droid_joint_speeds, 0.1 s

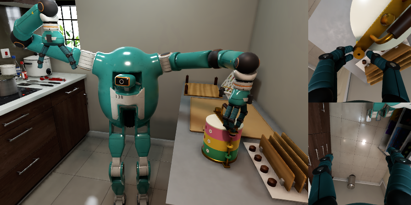R joints 109 95 -56 119 128 -112 -31, 288 -301 357, 0 0 -100, 0 100 0, 126, tips 0 -75 146, 12 74 147, -12 74 147. L joints 95 67 -78 56 -81 95 132, 565 425 189, 0 1 -100, -53 85 1, 31, tips 0 25 146, 12 -23 146, -12 -23 147. Torso joints 482. Base. Camera 1173 67 519, -93 8 -36, 7 100 3

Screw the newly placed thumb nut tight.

[0.00, -0.01, 0.00, -0.02, -0.01, 0.00, 0.00, 0.00, 0.000, 0.000, 0.000, 0.000, 0.000, 0.000, 0.000, 0.000, 0.000, 0.02, -0.07, -0.05, -0.14, 0.04, 0.02, 1.96, 0.75, 0.000, 0.000, 0.000, 0.000, 0.000, 0.000, 0.000, 0.000, 0.000, -0.001, 0.000, 0.000, 0.00]
